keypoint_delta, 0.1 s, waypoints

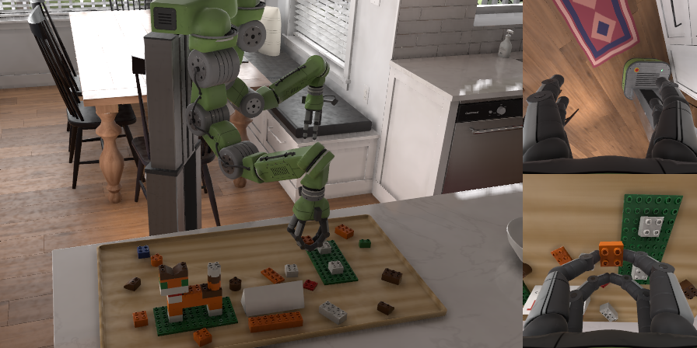R 156 900 1344, -1 100 -1, 96 1 28, 24, tips 18 -18 146, 18 23 146, -18 4 141, -18 -5 141. L 231 909 2174, 0 100 0, -20 0 -98, 126, tips 18 74 147, 18 -74 147, -18 -74 147, -18 74 147. Base. Camera 982, 1 46 89, 100 -3 0

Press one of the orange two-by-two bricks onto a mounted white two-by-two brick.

R549509540516500507489499496t500536478i500450468m500468476r500532477 L500500500499500500499500500 B500500500
